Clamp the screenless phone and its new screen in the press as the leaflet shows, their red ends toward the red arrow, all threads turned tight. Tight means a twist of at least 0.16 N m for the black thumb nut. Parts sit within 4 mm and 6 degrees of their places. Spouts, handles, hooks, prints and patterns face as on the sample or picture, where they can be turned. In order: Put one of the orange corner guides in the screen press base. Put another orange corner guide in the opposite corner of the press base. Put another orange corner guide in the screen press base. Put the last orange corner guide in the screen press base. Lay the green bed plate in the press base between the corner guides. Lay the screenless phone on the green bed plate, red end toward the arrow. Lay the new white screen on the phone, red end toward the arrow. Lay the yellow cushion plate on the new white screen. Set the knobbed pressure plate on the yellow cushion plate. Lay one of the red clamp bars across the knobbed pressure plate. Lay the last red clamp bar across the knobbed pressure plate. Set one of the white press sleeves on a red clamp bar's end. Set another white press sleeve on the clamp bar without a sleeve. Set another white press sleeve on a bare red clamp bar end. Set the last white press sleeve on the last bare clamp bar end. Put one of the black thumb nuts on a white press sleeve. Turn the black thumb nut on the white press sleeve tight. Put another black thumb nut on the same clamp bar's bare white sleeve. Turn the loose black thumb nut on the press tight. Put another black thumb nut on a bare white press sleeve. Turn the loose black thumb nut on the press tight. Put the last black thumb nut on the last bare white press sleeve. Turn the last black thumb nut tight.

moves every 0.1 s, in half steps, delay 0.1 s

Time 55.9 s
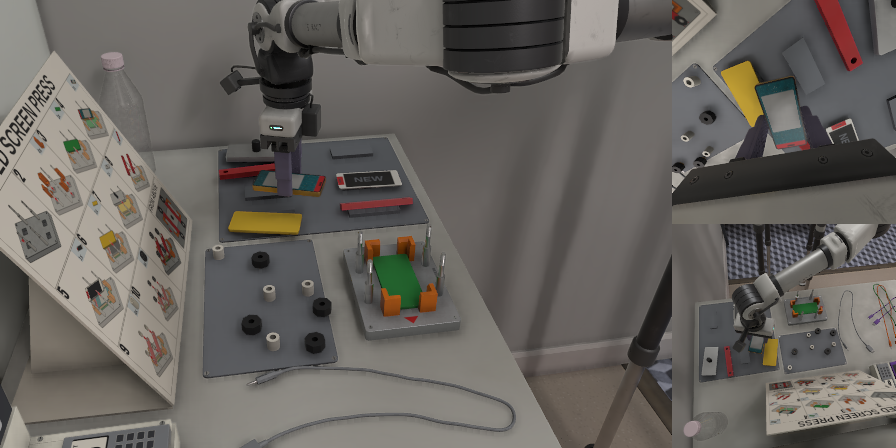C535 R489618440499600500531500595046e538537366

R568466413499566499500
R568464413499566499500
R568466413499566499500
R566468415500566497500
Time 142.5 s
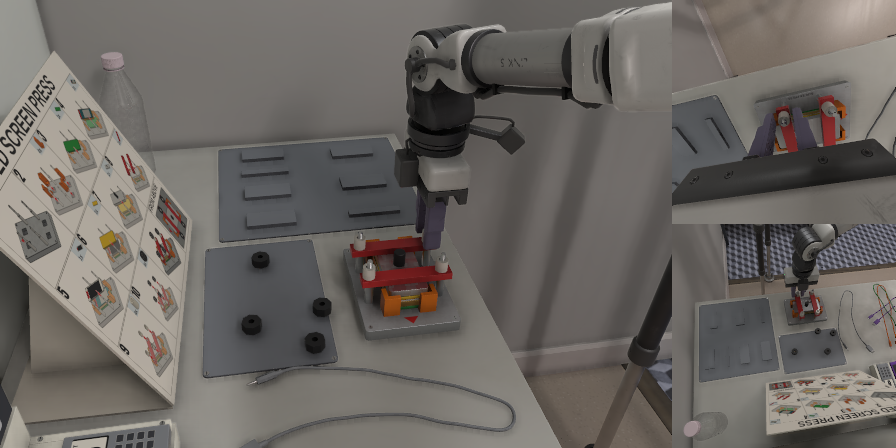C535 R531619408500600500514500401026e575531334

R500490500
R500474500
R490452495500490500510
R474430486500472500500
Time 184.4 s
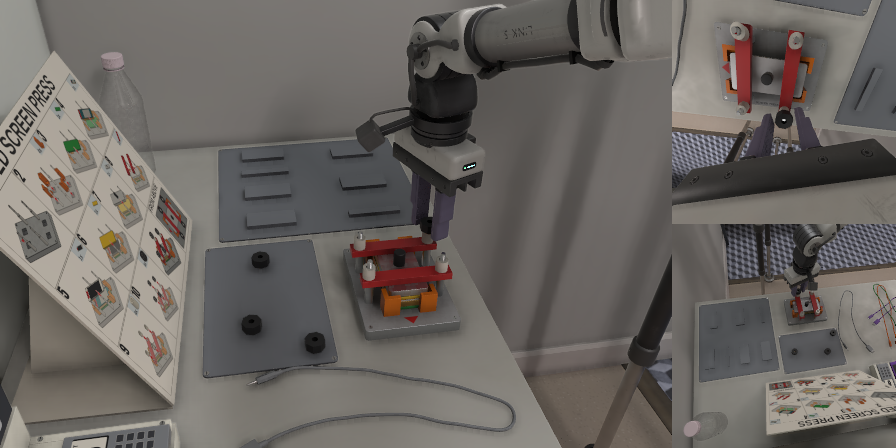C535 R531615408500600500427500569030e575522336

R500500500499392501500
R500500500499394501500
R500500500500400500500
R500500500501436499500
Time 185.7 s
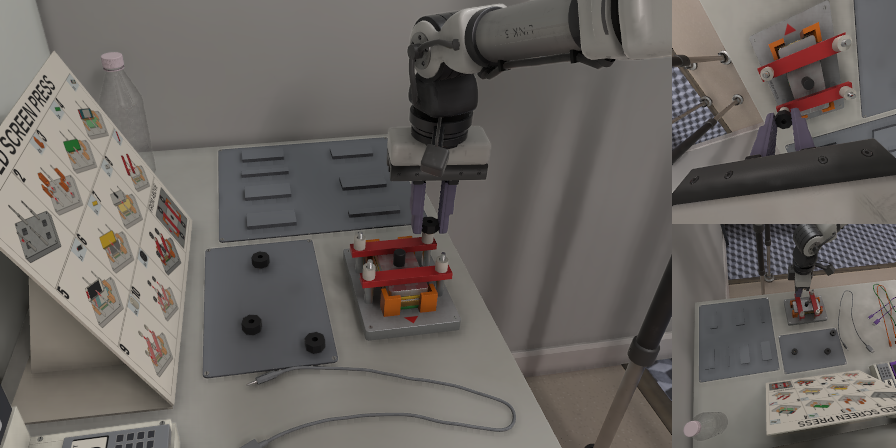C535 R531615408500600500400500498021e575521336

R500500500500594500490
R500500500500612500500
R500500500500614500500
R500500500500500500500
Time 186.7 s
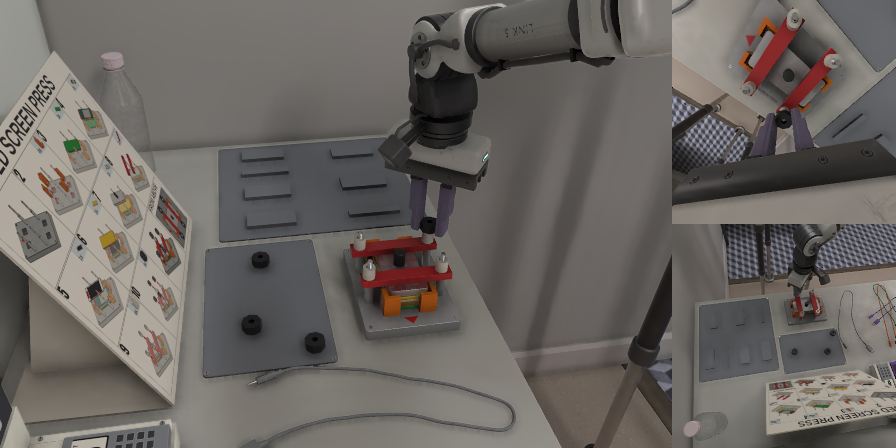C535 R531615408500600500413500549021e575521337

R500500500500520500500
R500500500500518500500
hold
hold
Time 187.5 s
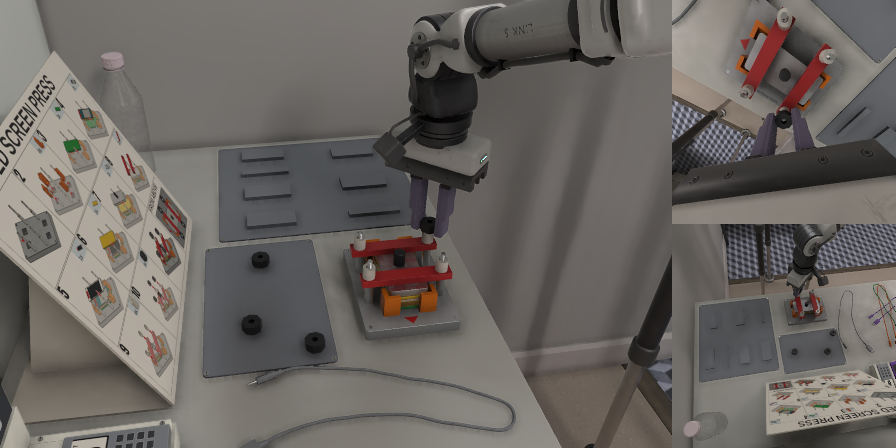C535 R531615408500600500418500557032e575521337

R500498500
R500484500
R497466500
R477444501500496500500
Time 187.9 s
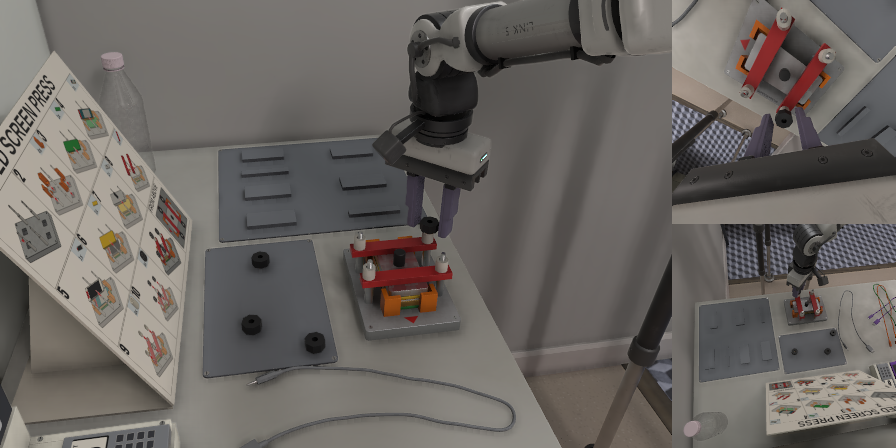C535 R531612408500600500418500557032e576519337

R453434504500490500504e494486508
R423454507500484500500e466506516
R402482507500480500500e445520525
R390504509500478500500
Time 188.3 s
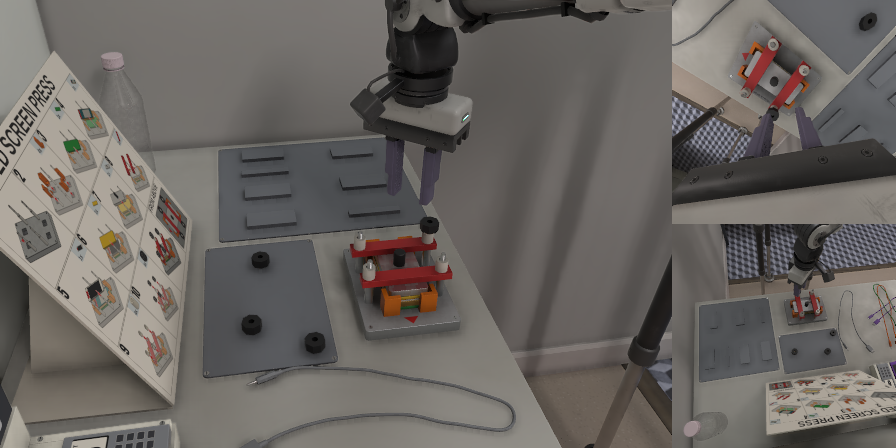C535 R519602409500600500413500550032e570519340

R392516510500478500500
R395526508500480500500
R398532508500480500500
R405538507499480501500
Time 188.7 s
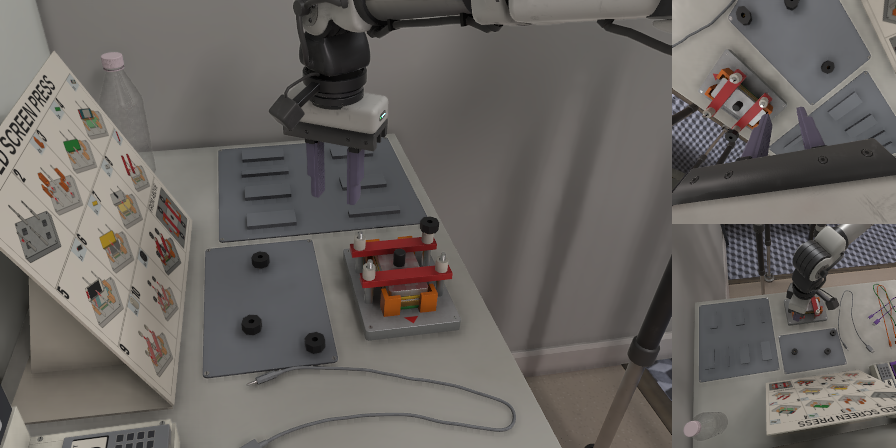C535 R496606410501600500407500536036e556525348

R413546507500482503500
R430556506500486503500
R447564504501490501500
R470558502
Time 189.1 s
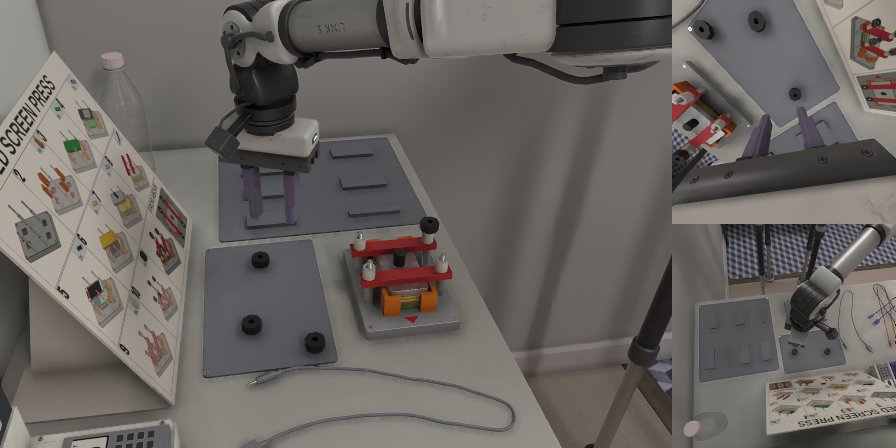C535 R480616412500600500403500525036e546533356

R487546501499498501500
R497526500
R500514500
hold
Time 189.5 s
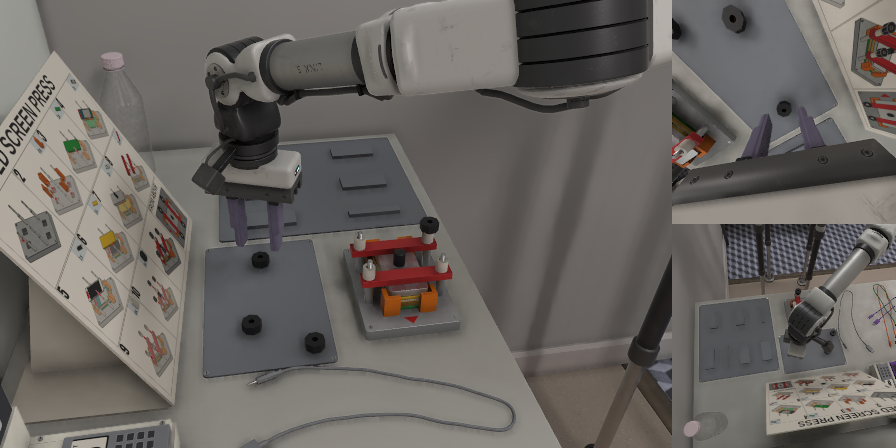C535 R477624412500600500403500523036e544537358

R500502500
hold
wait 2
R500508500
R500518500
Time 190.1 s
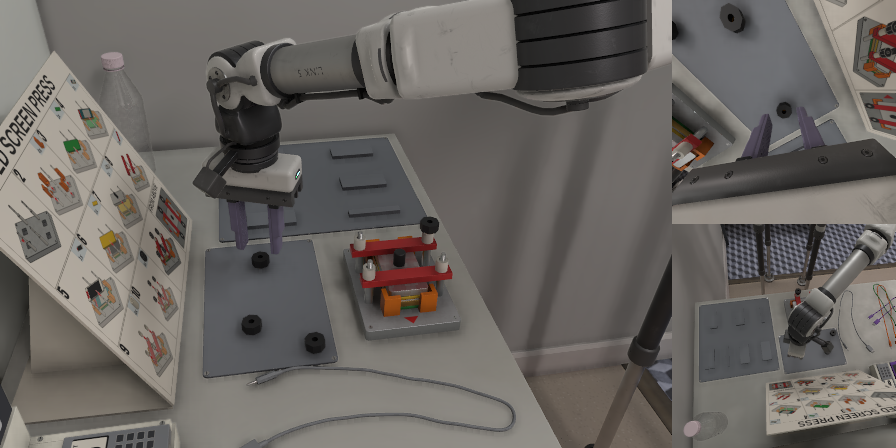C535 R477625412500600500403500523036e544537358

R500526500
R500528500
R500522500
R500516500
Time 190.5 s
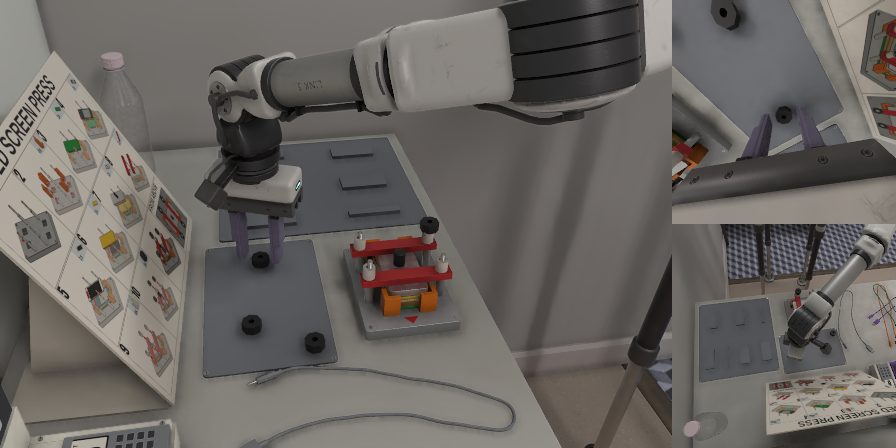C535 R477630412500600500403500523036e543540358

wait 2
R500500500500500500480
hold
R500500500
hold
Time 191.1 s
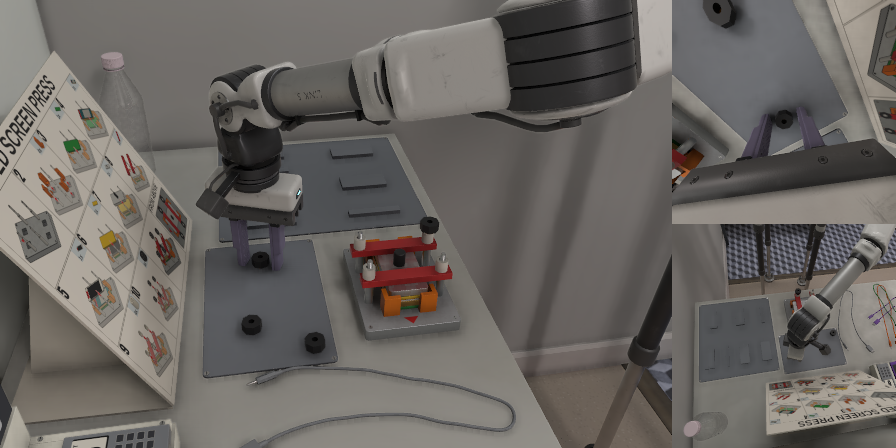C535 R477632412500600500403500523036e543541358

hold
hold
hold
hold
R504488499500498500492
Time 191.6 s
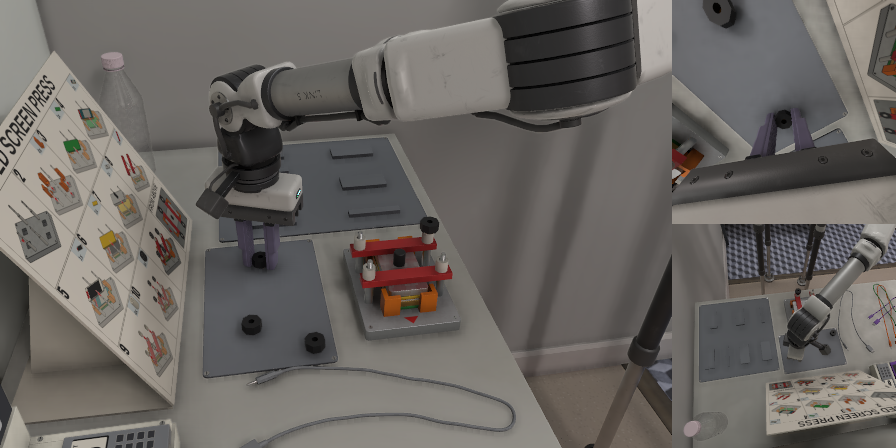C535 R477632412500600500403500523021e543541358

R511476498500496500500
R529458493500490500500
R549448489500482500500
R563442484500478500500
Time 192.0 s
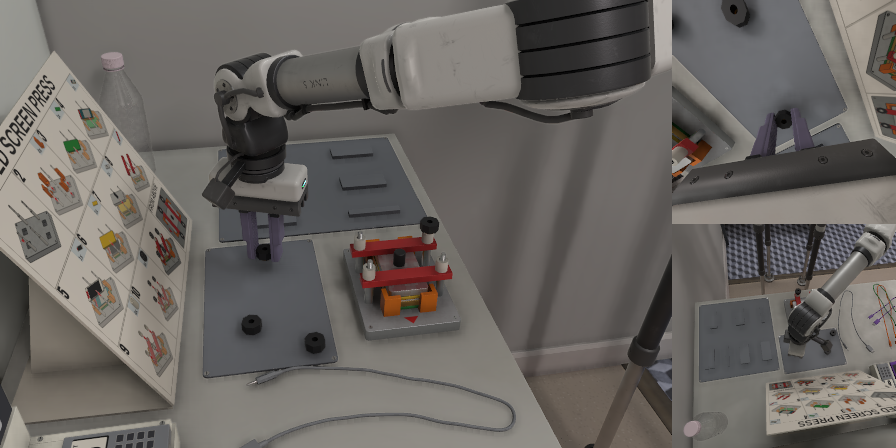C535 R481625411500600500402500518021e548535354

R573444483501476499500
R578448482501474499500e556456458
R578452482500474497500e556462461
R572458485500476497500
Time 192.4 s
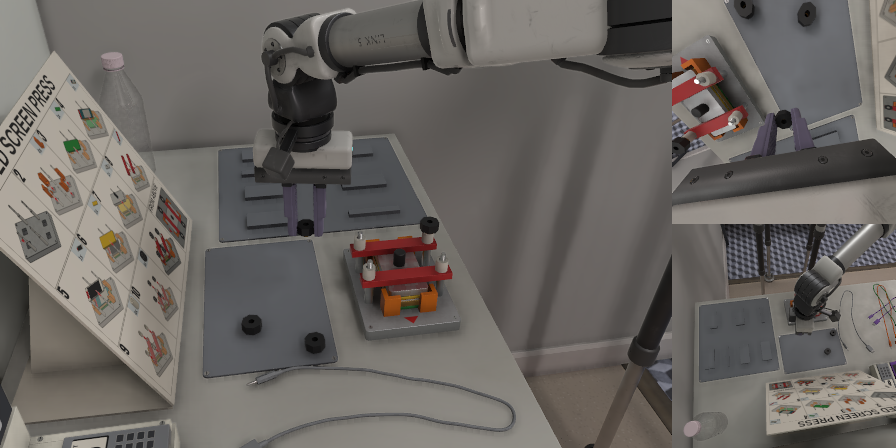C535 R496614408499600501400499500021e559525345

R563468487499478499500
R547488490500484500500
R529502493500490500500
R513508497
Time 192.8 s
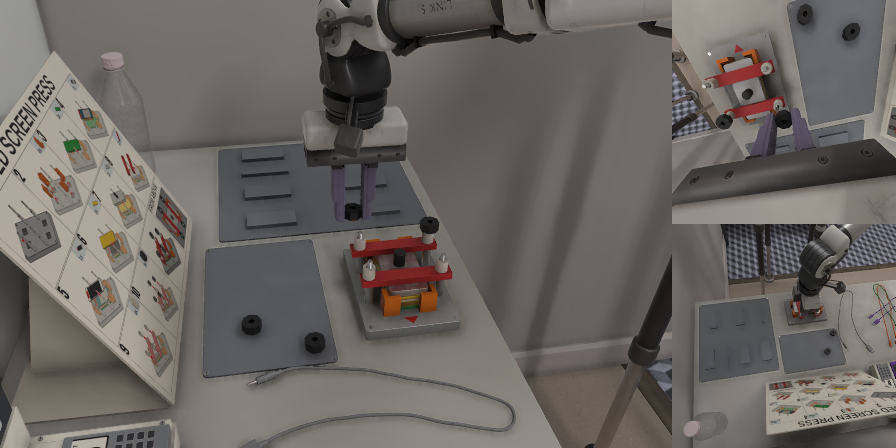C535 R508609405499600500401499486021e567520341

R504508499
hold
hold
hold
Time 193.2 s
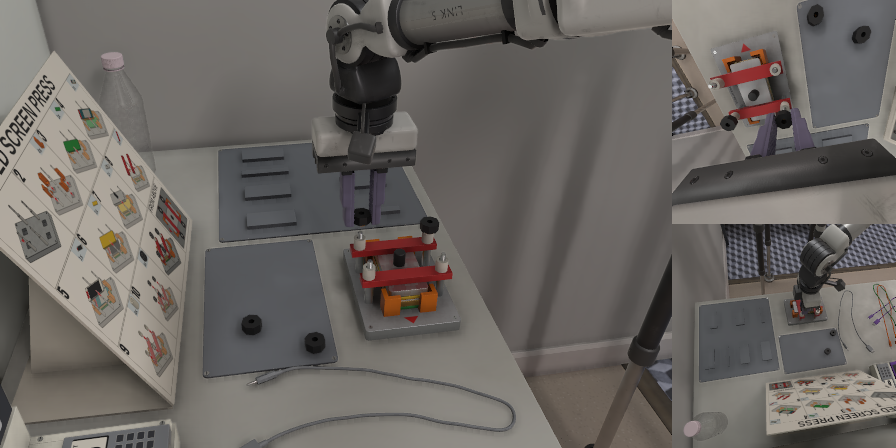C535 R509610405500600500401500485021e567520341

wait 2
R497510500
R497518500
R499518501
R500514500
R500512500
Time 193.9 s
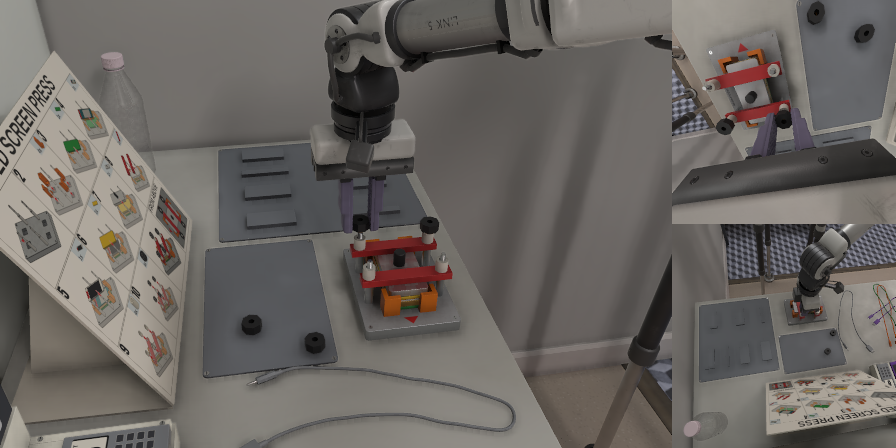C535 R509613405500600500401500485021e566522341

R500510500
R500506500
hold
hold
R499504501500546500490
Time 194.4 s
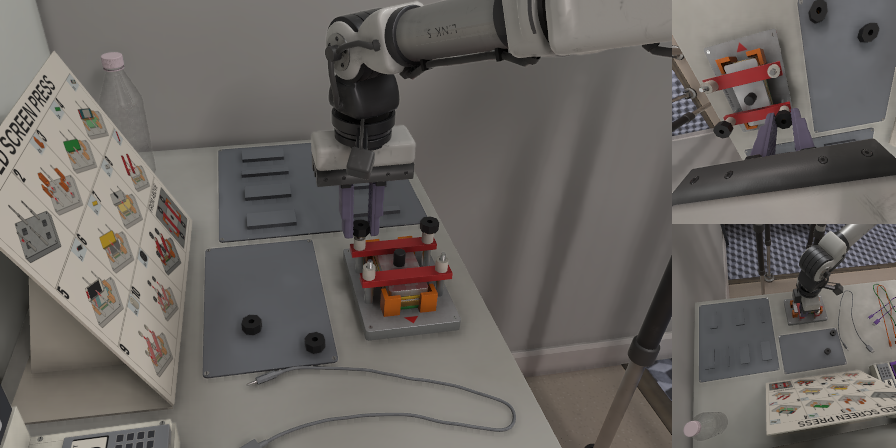C535 R509614405500600500401500485021e566523341

R499504501500592500500
R499504501500614500500
R499504501500616500500
R499504501500616500500
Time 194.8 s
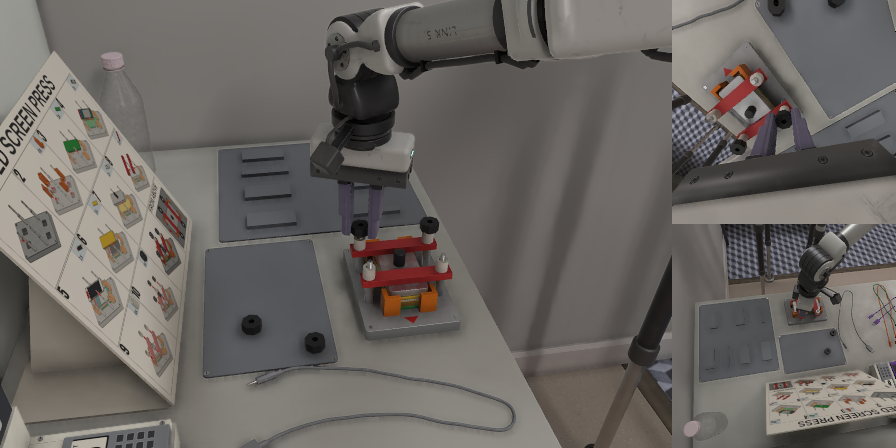C535 R509614405500600500411500546021e566524341

R499504501500616500500
R499504501500616500500
R499504501500616500500e502516496
R499504501500616500500
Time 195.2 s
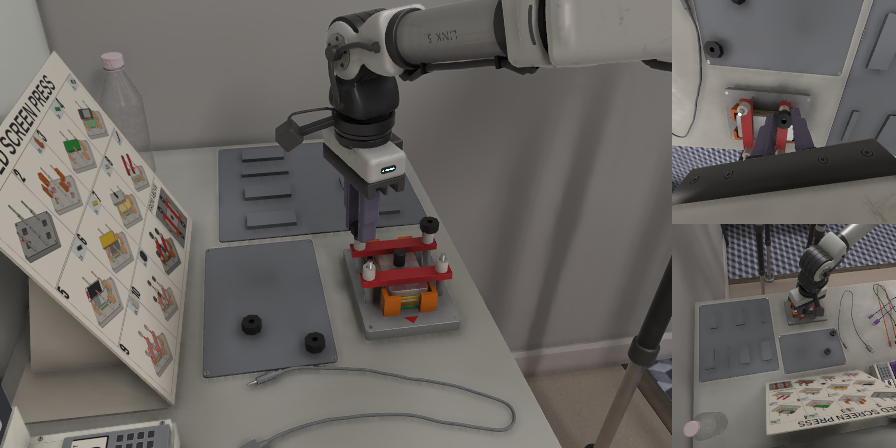C535 R509614405500600500475500597021e566526340

R499504501500614500500
R499504501500614500500
R499504501500616500500
R499504501500616500500
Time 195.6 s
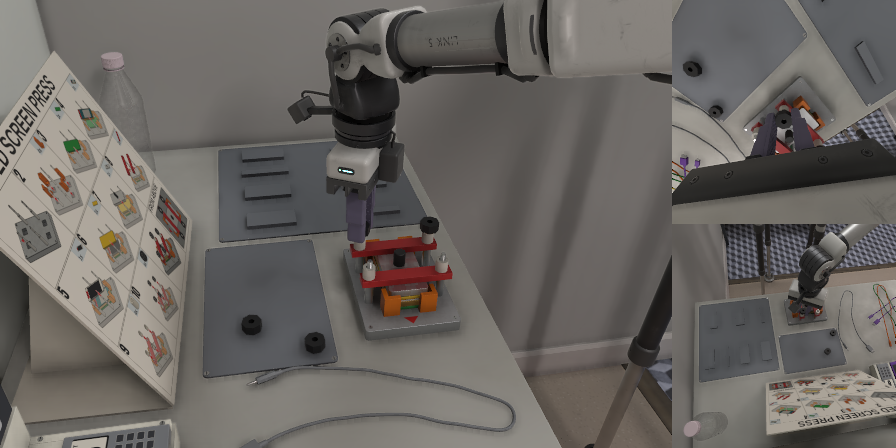C535 R509614405500600500554500584021e567528340

R499504501500616500500
R499504501500616500500
R499504501500616500500
R497504500500616500500
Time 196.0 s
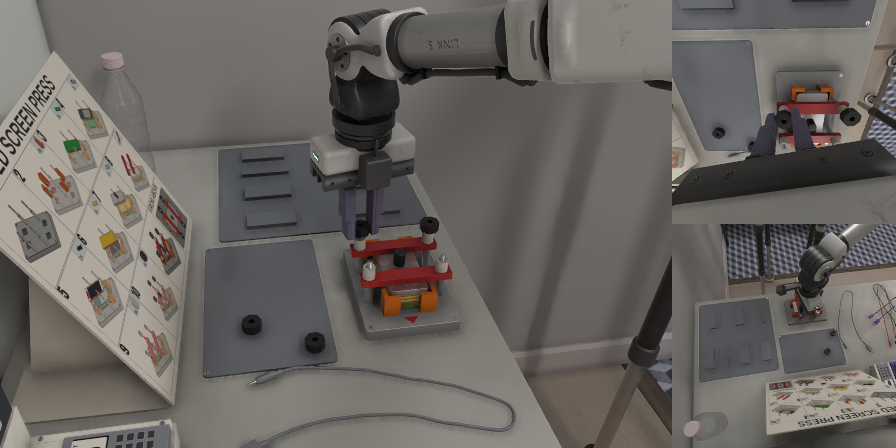C535 R509614405500600500599500516021e567529339

R497504500500616500500
R499504501500616500500
R499504501500616500500
R499504501500616500500
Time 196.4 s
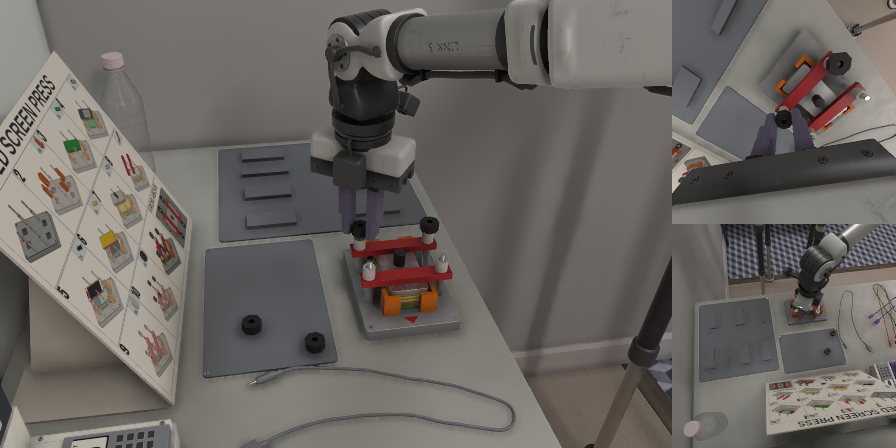C535 R509614405500600500578500437021e567530339

R497504500500616500500
R497504500500616500500
R497504500500616500500
R499504501500616500500
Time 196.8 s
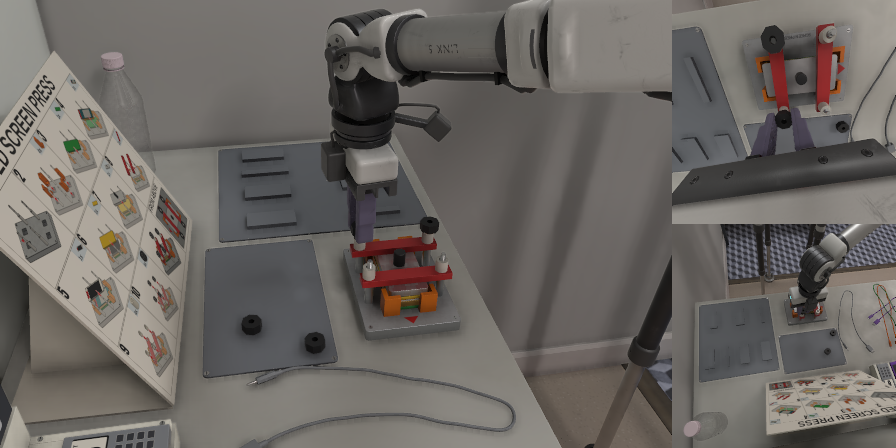C535 R509614405500600500505500400021e567531339

R499504501500608500510
R499504501500568500509
R497504500500526500500
hold
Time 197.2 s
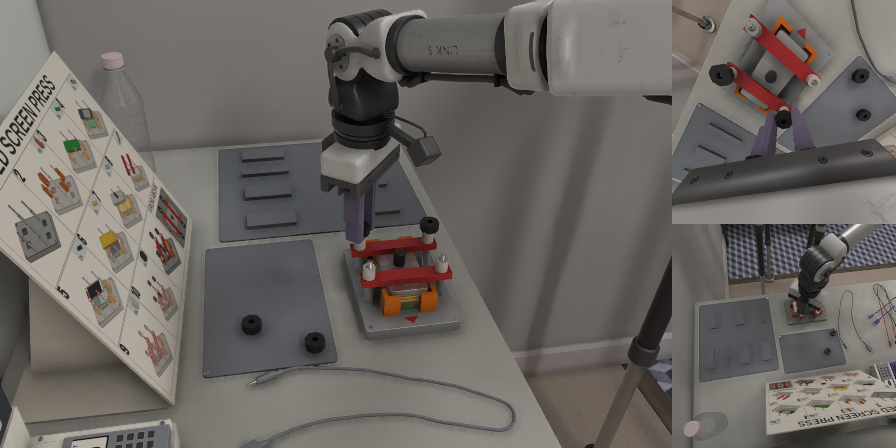C535 R509614405500600500447500415021e567531339

hold
hold
R500498500500494500500
R500500500500458500500
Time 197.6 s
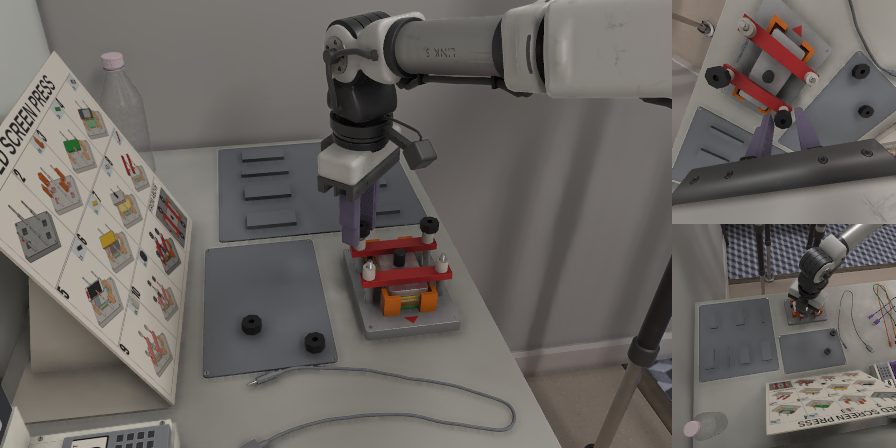C535 R509615405500600500447500415030e567532339

R500500500500418500500e500502500
R501500499500396500500
R500500500500392500500
R500500500500392500500
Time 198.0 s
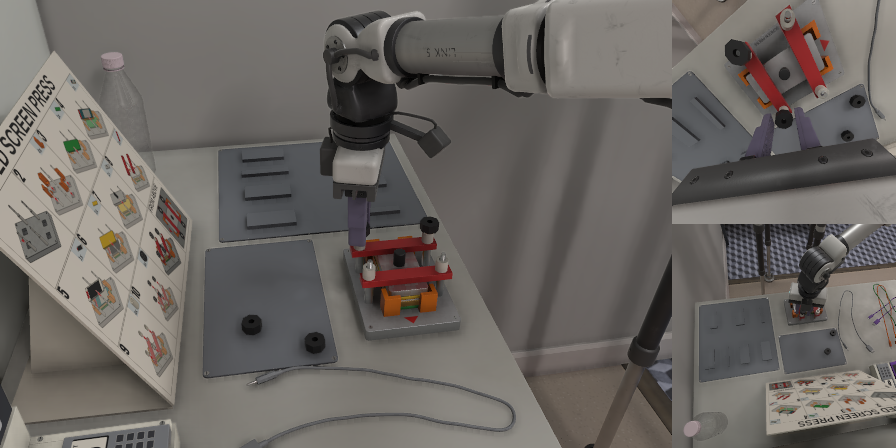C535 R509615405500600500513500401030e567531339

R500500500500394500500
R500500500500394500500e500498500
R500500500500392500500
R500500500500392500500
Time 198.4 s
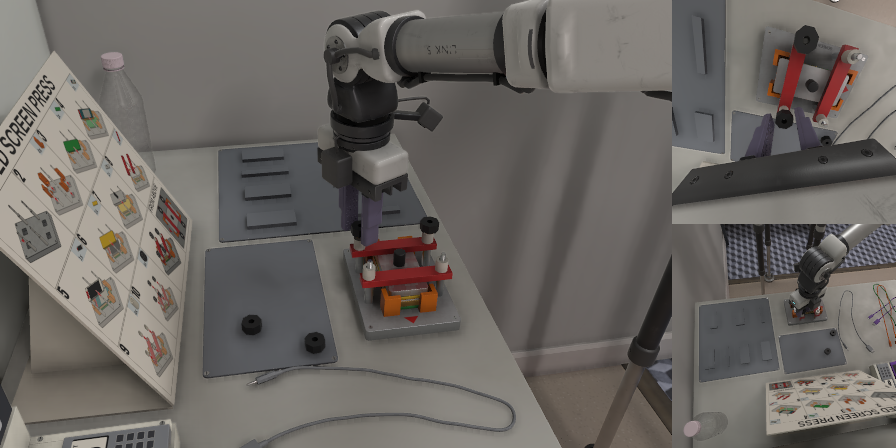C535 R509615405500600500579500439030e567530339

R500500500500392500500
R501500501500394500500e499498501
R501500501500394500500
R500500500500392500500
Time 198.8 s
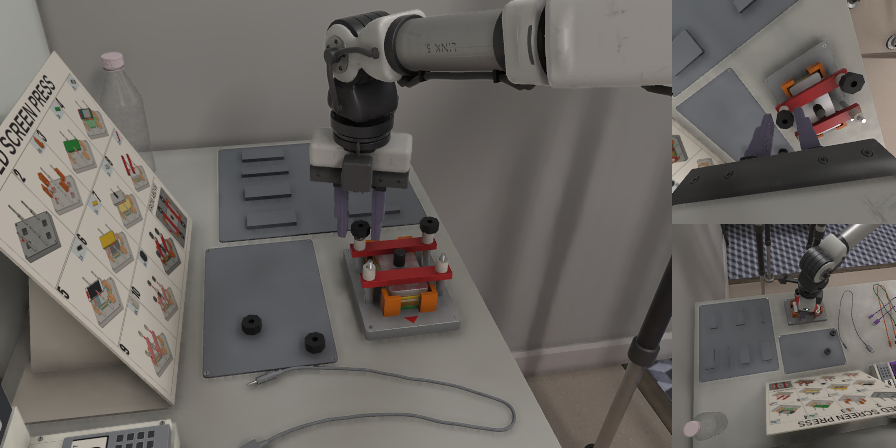C535 R509615405500600500600500502030e567529339

R500500500500392500500
R500498500500394500500
R500498500500394500500
R500500500500392500500e500500500
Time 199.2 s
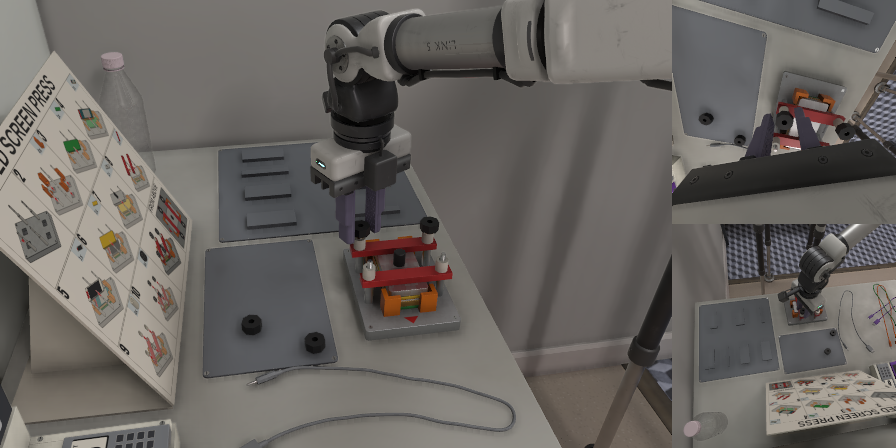C535 R509615405500600500569500572030e566528340

R500500500500392500500
R500500500500392500500
R500500500500394500500
R500500500500394500500
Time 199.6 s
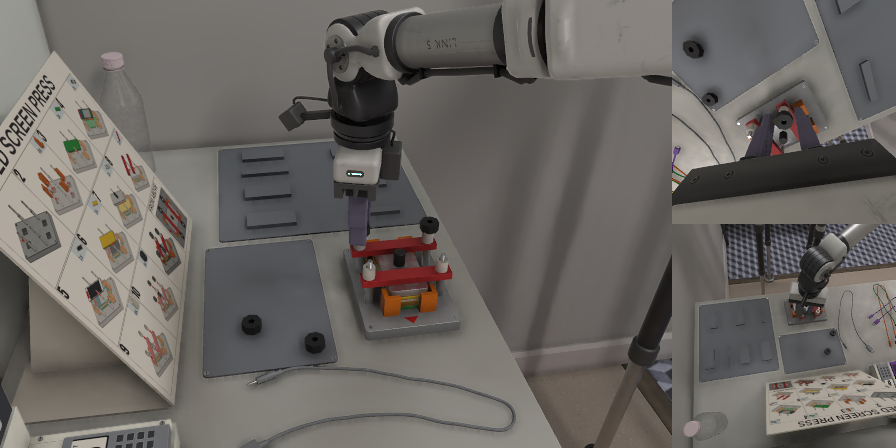C535 R509614405500600501497499600030e566527340

R500500500500392500500
R500500500500392500500
R500500500500392500500
R500500500499394499500e497496503
